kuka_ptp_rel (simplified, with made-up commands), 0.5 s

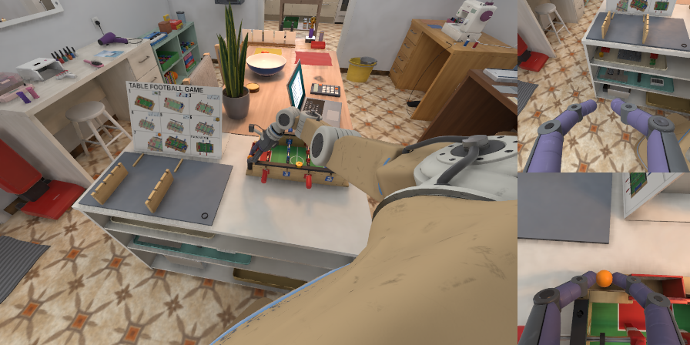R joints 49 24 34 25 -52 -61 59, 558 -412 79, 42 37 -83, 66 -75 0, 17, tips 0 -16 146, 0 17 146. L joints -9 58 22 115 -65 -6 153, 407 382 216, 63 -44 -64, -57 -82 0, 17, tips 0 17 146, 0 -17 146. Torso joints 536. Base. Head -40 48. Camera 79 -50 654, 51 -43 -74, -64 -77 0

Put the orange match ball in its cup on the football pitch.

R: PTP_REL {A1 -0.13, A2 -0.04, A3 -0.04, A4 -0.14, A5 0.26, A6 0.23, A7 -0.29}
R: GRIP(23.7)
R: SET_thumb({thumb_x 0.0, thumb_y -15.2, thumb_z 4.1})
R: SET_index({index_x 0.0, index_y 20.5, index_z 6.0})
L: GRIP(17.4)
